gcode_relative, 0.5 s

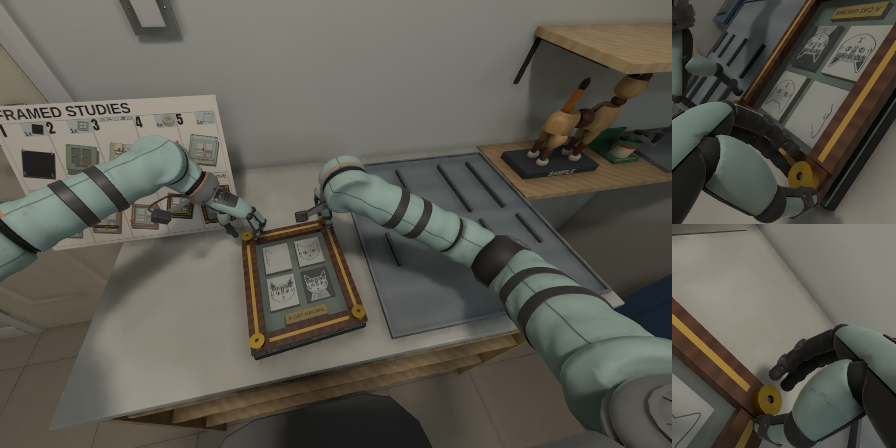R 534 -81 63, -1 -1 -100, 100 8 -1, 31, tips 11 18 104, 20 61 106, 5 61 105. L 519 98 65, 1 1 -100, 17 99 1, 30, tips 15 -18 105, 21 -61 106, 5 -61 105. Base. Head -12 42. Camera 142 -16 512, 63 -15 -76, -20 -98 3

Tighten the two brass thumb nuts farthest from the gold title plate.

T1 G91 G1 X0.5 Y-0.8 Z-1.2 A0.0 B0.0 C59.6 S32.6
T1 M100 (thumb) 1.0 0.5 0.0
T2 G91 G1 X-0.9 Y-0.4 Z-1.0 A0.0 B-0.2 C59.2 S32.1
T2 M100 (thumb) -1.2 0.6 0.0
T2 M100 (index) -1.0 0.2 0.0
T2 M100 (middle) 1.0 0.5 0.0
